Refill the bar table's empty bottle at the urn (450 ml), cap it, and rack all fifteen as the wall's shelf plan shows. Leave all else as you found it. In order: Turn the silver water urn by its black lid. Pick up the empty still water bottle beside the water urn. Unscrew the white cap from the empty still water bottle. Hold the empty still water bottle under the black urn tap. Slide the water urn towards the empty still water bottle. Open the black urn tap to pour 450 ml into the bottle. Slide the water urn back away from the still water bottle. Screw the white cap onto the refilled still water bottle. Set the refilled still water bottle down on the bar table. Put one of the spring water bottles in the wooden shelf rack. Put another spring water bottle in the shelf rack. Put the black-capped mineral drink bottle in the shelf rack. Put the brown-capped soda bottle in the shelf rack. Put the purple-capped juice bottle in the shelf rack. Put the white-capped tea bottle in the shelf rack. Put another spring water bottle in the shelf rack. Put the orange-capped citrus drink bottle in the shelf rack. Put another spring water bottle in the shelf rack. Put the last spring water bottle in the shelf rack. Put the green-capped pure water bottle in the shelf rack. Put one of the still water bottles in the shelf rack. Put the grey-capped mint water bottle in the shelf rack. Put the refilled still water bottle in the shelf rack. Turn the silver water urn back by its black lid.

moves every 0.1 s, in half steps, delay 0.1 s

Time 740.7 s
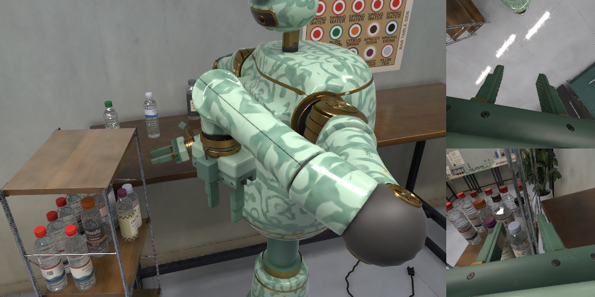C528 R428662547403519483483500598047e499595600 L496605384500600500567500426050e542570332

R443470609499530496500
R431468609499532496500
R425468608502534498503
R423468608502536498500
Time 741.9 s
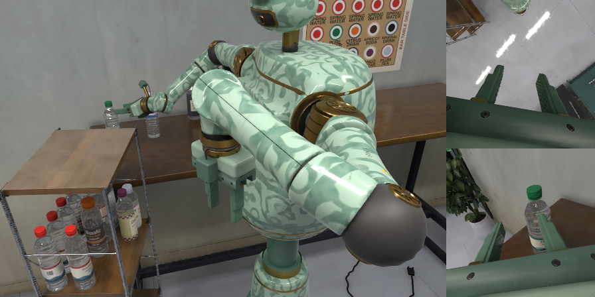C528 R385638612411524539540500591050e494586600 L496605384500600500567500426050e542570332

R478474538
R490488516
hold
hold
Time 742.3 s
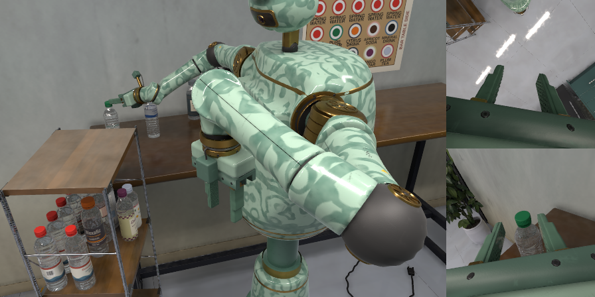C528 R381634619412524542543500590050e493587600 L496605384500600500567500426050e542570332

hold
R485512509
R470524517
R457528521
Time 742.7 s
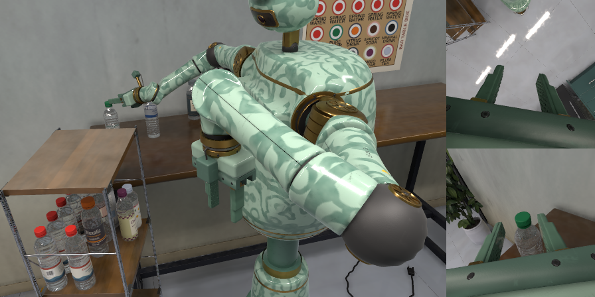C528 R380635619413524542543500590050e493589600 L496605384500600500567500426050e542570332

R453526522500500500497
R459522519
R468514515
R481506509
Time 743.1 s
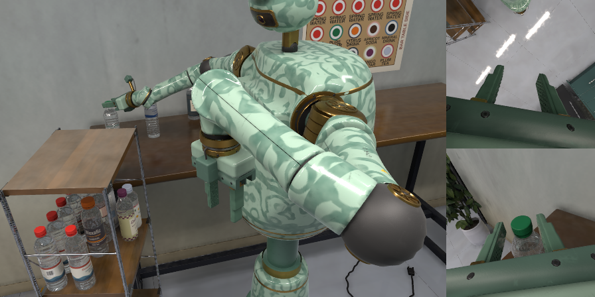C528 R370641624413524542544500590047e485602593 L496605384500600500567500426050e542570332

hold
R500498500
R502498500500500500473
hold
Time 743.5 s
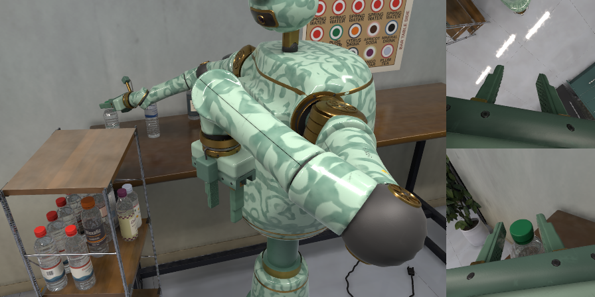C528 R368641625413524542544500590047e484603592 L496605384500600500567500426050e542570332

hold
hold
hold
hold
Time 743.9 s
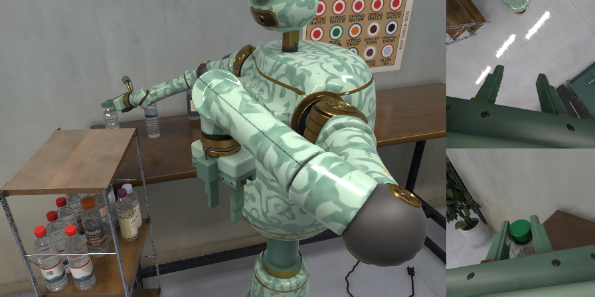C528 R369641625413524542544500590029e484603592 L496605384500600500567500426050e542570332

R510486486500498500500
R523474470500496500500
R545472444500490500500
R567478416500484500500
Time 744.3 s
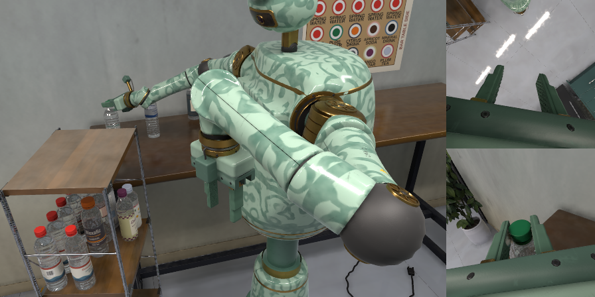C528 R370639622412524541542500591029e486599595 L496605384500600500567499426050e542570332

R579484400500482500500
R578484396500482502500
R576488396500480502500
R578490398500480500500
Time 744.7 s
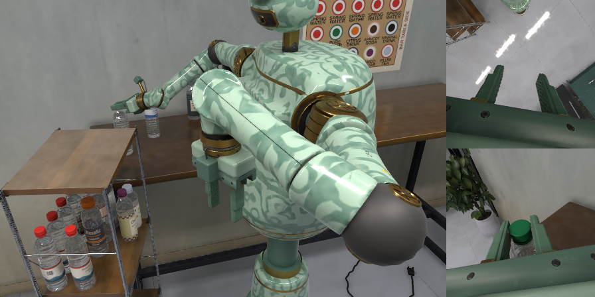C528 R386636603408524530531500595029e495583601 L496605384500600500567499426050e542570332

R581490399500478500500e517446503
R583492399500474502500
R585496399500468502500
R589504400500462500500
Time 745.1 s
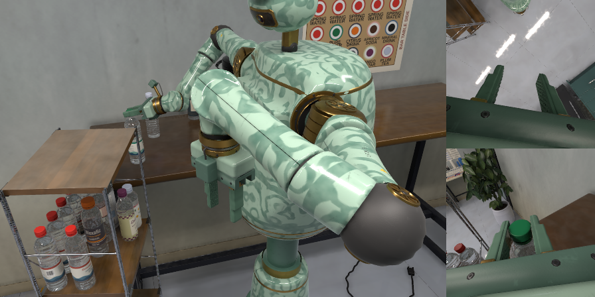C528 R406636579404524512513500599029e499569602 L496605384500600500567499426050e542570332

R587508402500460500500
R585516403500462502500
R575528402498472502500
R561540401498482500500
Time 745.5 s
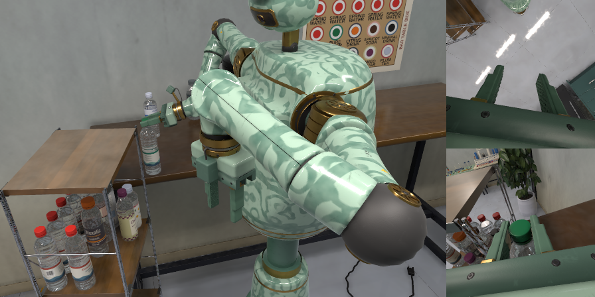C528 R422638561404525490489500599029e499566602 L496605384500600500567499426050e542570332

R542552400500494500500
R530560398500506502500
R522566399500512500500
R518570400500516500500
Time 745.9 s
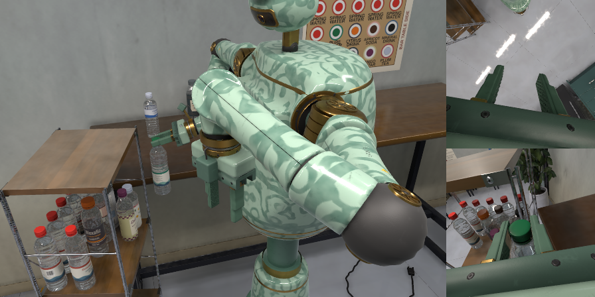C528 R432651538404524487486500599029e497598599 L496605384500600500567499426050e542570332

R514566398500516500500
R509558395498514500500
R500548391498510500500
R491538386500506500500
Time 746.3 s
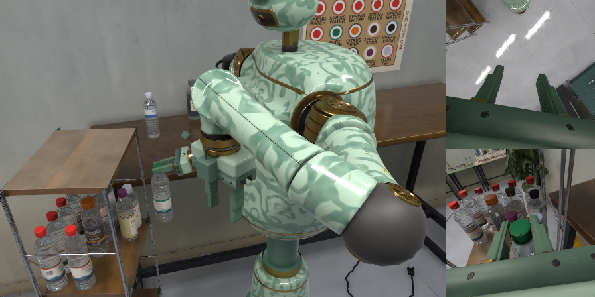C528 R434665516403524498498500600029e499630582 L496605384500600500567499426050e542570332

R483526383500504500500
R474518383e476568390
R466514382498500500500e468552390
R460510391e464536394
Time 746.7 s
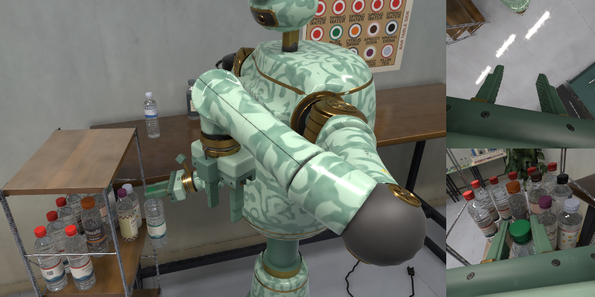C528 R430672492403524502502499600029e495646558 L496605384500600499567499426050e542570332

R443504422e461512421
R428500455e453496451
R428498484500500500500e455486475
R441498498
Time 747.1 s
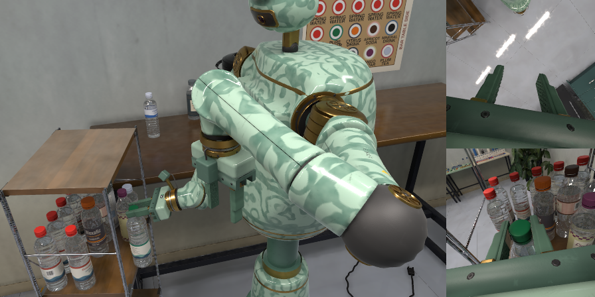C528 R417673477403524502502500600029e486647545 L496605384500600500567500426050e542570332

R466496504
hold
hold
hold
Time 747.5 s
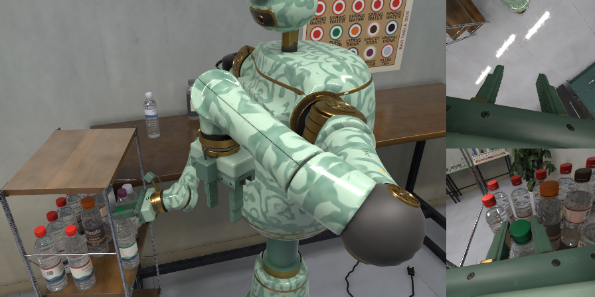C528 R411673477403524502502500600029e484645544 L496605384500600500567499426050e542570332

R500498502
hold
R484498501
R455496499
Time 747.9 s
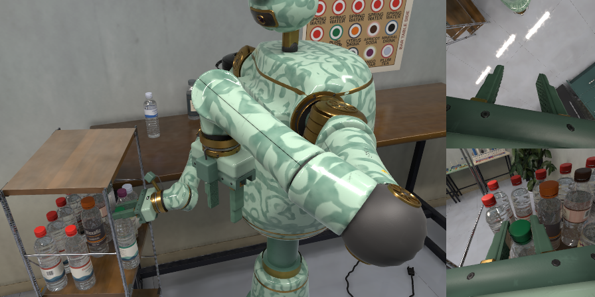C528 R410673477403524502502500600029e483645544 L496605384500600500567499426050e542570332

R425496498
R400498498
R394500499
R403498500
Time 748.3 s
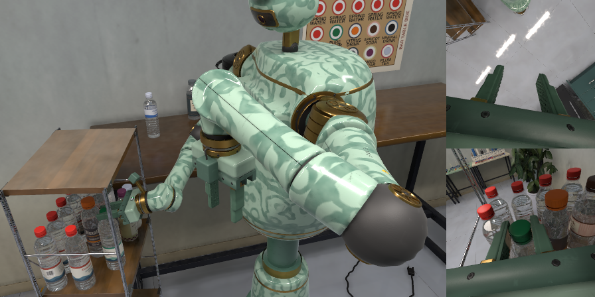C528 R393673476403524502502500600029e474640538 L496605384500600500567499426050e542570332

R427504500
R460512501
R488514500
hold
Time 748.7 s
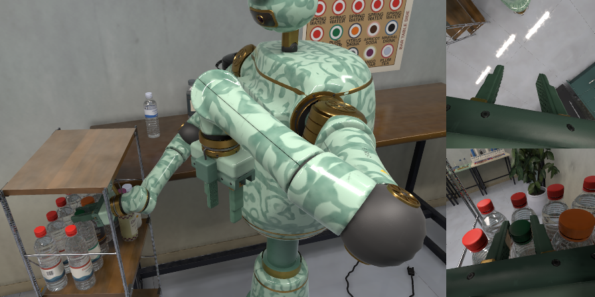C528 R379675476403524502502500600029e469637533 L496605384500600500567499426050e542570332

R502506502
hold
hold
R502508500500500498515
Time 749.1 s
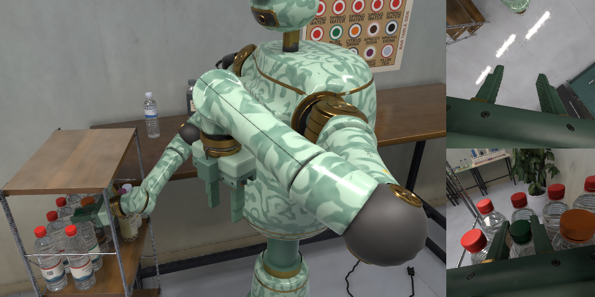C528 R379675476403524502502500600029e469637533 L496605384500600500567500426050e542570332

hold
hold
hold
R504500501
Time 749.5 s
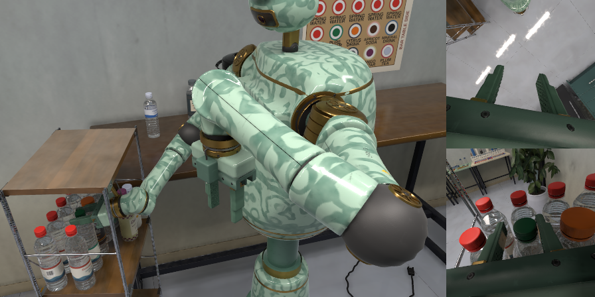C528 R379676476403524502502500600044e469637533 L496605384500600500567500426050e542570332

R525492502
R551484502
R572482520500498500500
R584482545500498500503e538510581
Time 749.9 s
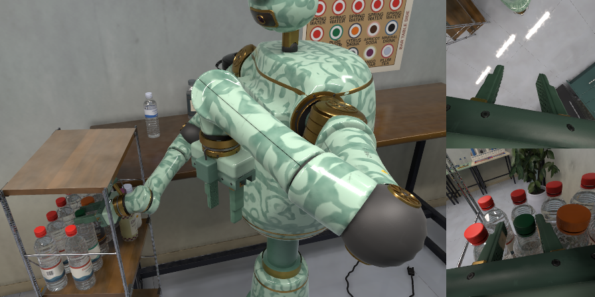C528 R386674477403525501501500600044e473640539 L496605384500600500567500426050e542570332

R589484570500496502500e543500598
R587484587501496504500e548490608
R581480596499496508500
R576476601500494510500
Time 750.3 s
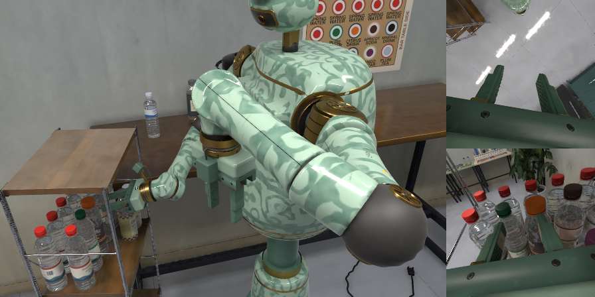C528 R402671490403524499499500600047e480639556 L496605384500600500567500426050e542570332

R572472604500494512500
R568472606500494512500
R562472607500494512500
R556470608500496510500
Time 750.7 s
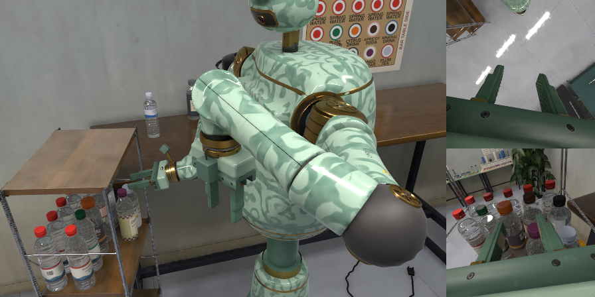C528 R418666511402517494494500600047e491629579 L496605384500600500567500426050e542570332

R547470610499498508500
R535470612499498506500
R521470616
R512472620
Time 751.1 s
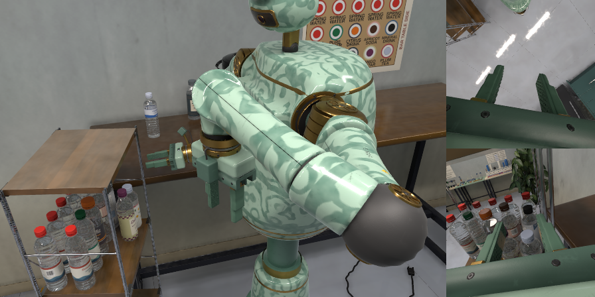C528 R429659537401511491490500600047e498604598 L496605384500600500567500426050e542570332

R500472622500502500500
R490470623500504498500
R482470627501506496500
R480470627501506496503
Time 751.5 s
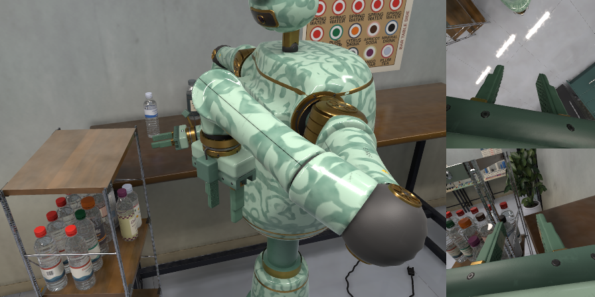C528 R428653563401512491492501600047e498582602 L496605384500600500567500426050e542570332

R479470627501506496500
R481472629501508494500
R483472629501510494500e506452497
R485472628501512496500
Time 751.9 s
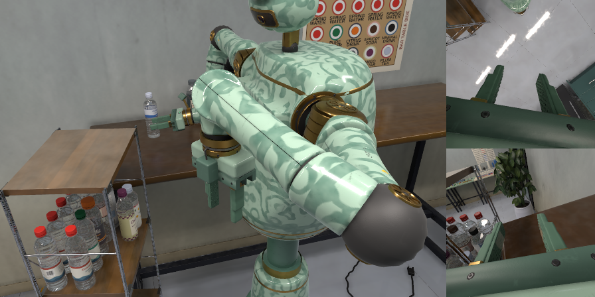C528 R424648586401516495495500600050e498571602 L496605384500600500567500426050e542570332

R489474632501516496500
R494476633499518494500
R496476633499520494500
R498478632501524496500
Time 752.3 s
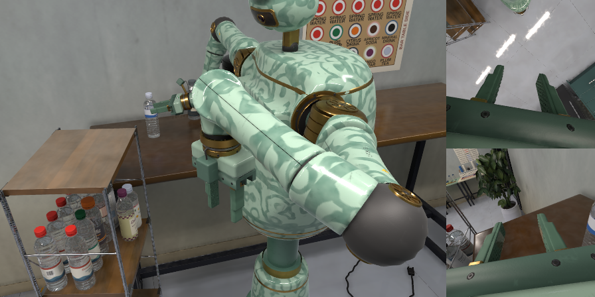C528 R421642613402519504504501600050e499564601 L496605384500600500567500426050e542570332

R499480628501526496500
R502482621499524496500
R503484601499520496500
R502488575501516496500
